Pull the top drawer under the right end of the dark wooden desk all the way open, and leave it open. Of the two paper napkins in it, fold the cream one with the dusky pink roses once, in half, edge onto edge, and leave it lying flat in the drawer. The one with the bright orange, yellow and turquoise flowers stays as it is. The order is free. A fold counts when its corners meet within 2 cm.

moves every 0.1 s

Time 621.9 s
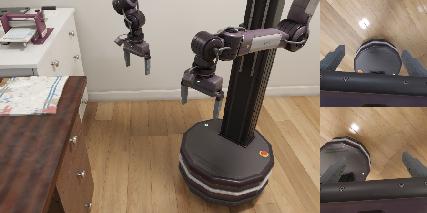C535 R476640521500600500425500566110e487548591 L532627429500600500425500566110e611581474

R501499500 L501499500
R501501500 L501501500
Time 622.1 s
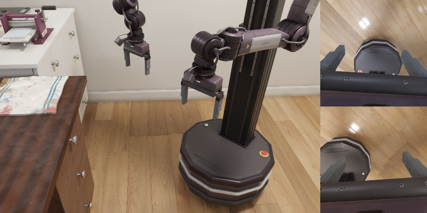C535 R476640521500600500425500566110e487548591 L532627429500600500425500566110e611581474

R501506500e500508499 L501506500e499506499
R501512500e500515499 L501513500e499514500
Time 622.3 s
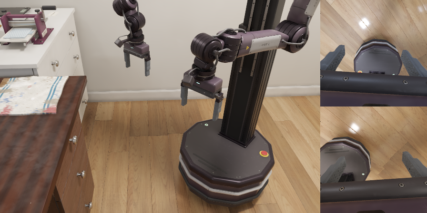C535 R476643521500600500425500566110e488549591 L532630429500600500425500566110e611582474

R501518500e500520499 L501519500e499519500
R501523500e500522498 L501523501e499520500
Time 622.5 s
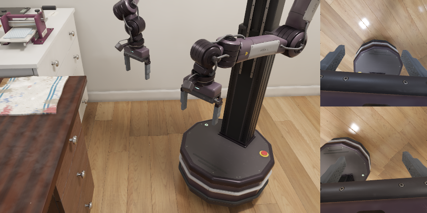C535 R476647521500600500425500566110e488553591 L532634429500600500425500566110e611586474

R502524500e501523498 L501524501e499520500
R501521500e501522499 L502521500e499520499
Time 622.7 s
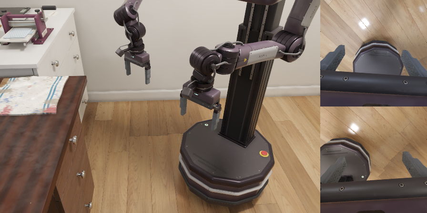C535 R476653521500600500425500566110e488558591 L532640429500600500425500566110e611591475

R501519501e500521499 L502519500e499520499
R501519501e500521499 L501519500e499520499
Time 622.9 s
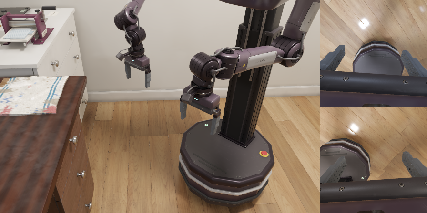C535 R476657521500600500425500566110e488563591 L533644429500600500425500566110e611595474

R501519500e500521499 L501520500e498520499
R501519500e500521499 L501520500e499520499
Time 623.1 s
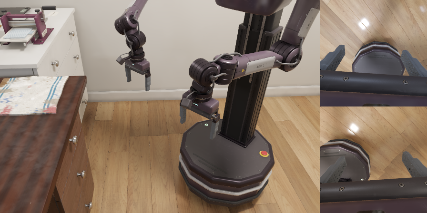C535 R476662521500600500425500566110e488567591 L533649429500600500425500566110e611600474

R501518500e500521499 L501519500e499520499
R501519500e500521499 L501519500e499520500
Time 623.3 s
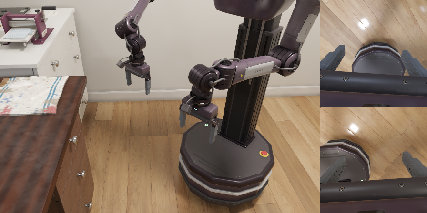C535 R476666521500600500425500566110e488572591 L532653429500600500425500566110e611604474

R501520500e500521499 L501519500e499520500
R501520500e500521499 L501520501e499520500
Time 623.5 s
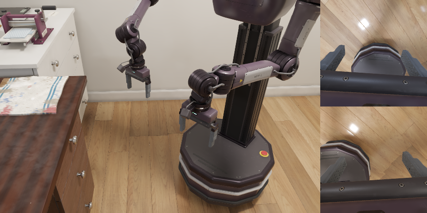C535 R476671521500600500425500566110e488576591 L532658429500600500425500566110e611609474

R501519500e500521499 L501520500e499520499
R501517500e499520499 L501517500e499520499
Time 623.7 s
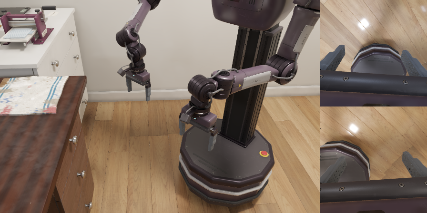C535 R476675521500600500425500566110e488581591 L533662429500600500425500566110e611613474

R501512500e498518500 L501512500e498520499
R501505501e499511500 L501506500e498512499
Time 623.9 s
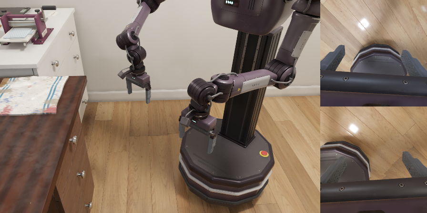C535 R476678521500600500425500566110e487585591 L533665429500600500425500566110e611618474

L501501500
hold
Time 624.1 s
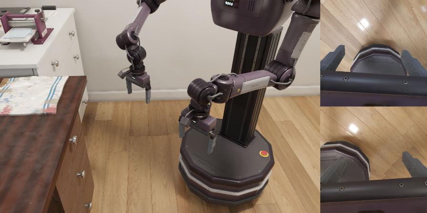C535 R476677521500600500425500566110e487585591 L532664429500600500425500566110e611619474

hold
hold
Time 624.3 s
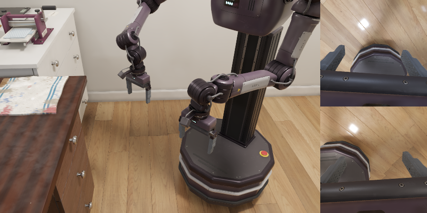C535 R476677521500600500425500566110e487585591 L533665429500600500425500566110e611619474

R500500498500500500460 L501500499
R496499493498503501460 L503500495
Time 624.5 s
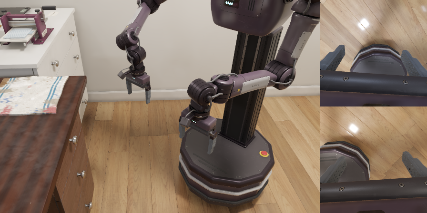C535 R476678521500600500425500566110e487585591 L533665429500600500425500566110e611619474

R491498486495506503460 L506500489
R484498477492509504460 L509499482
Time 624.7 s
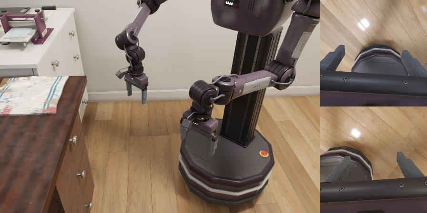C535 R473677517498600495429502570082e488586591 L534665426500600500425500566110e611619474

R479497469491511505472 L511499476
R476496465489513505500 L513500472e494497494
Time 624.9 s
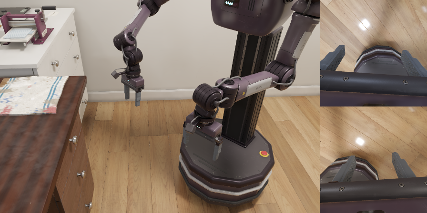C535 R468677509493599488435505576063e488588589 L536665420500600500425500566110e610618473

R475495464488513506500 L515500468e492497492
R474496465489513506500 L516499467e493496489
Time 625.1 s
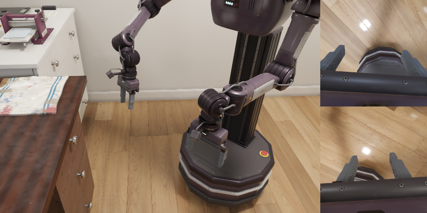C535 R462676502488597481443509582061e488589587 L540665413500600500425500566110e609618471

R475495465489514506500 L515499467e493495486
R475495465488514506500 L515500467e494495484
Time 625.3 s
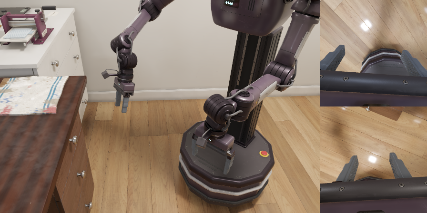C535 R456675494481595474452514587061e489592584 L543665406500600500425500566110e607617468

R474495466488513506500 L516500467e495495482
R474495465489513506500 L516499467
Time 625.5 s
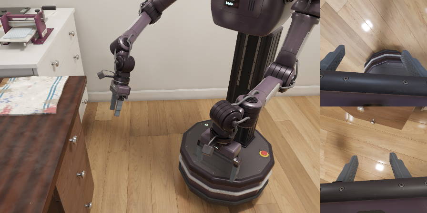C535 R450674486475591468460520589061e490594582 L546665399500600500425500566110e606616465

R475494465489514506500 L516499467
R475495466488514506500 L515499466
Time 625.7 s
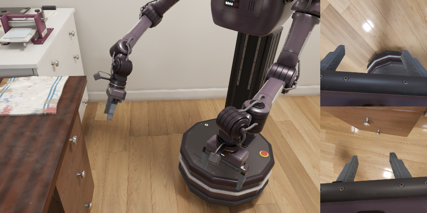C535 R445673478467587464469526591061e491597578 L549665391500600500425500566110e606615461

R474494466488513506500 L515499466
R474494466489513506500e501508475 L516499467
